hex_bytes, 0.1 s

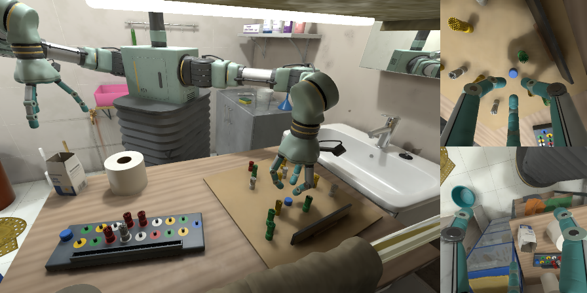R -490 211 567, 0 100 0, 92 0 -38, 142, tips 0 -82 147, 71 41 147, -71 41 147. L 195 339 415, -1 100 0, 40 0 -92, 30, tips 0 23 146, 20 -12 147, -20 -12 147. Base. Camera 413, 1 48 88, 100 -3 0

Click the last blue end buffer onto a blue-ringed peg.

80080080080080080000080080080080080080080080080080A7FE804800800800C8A800800800800800800800800800800800800
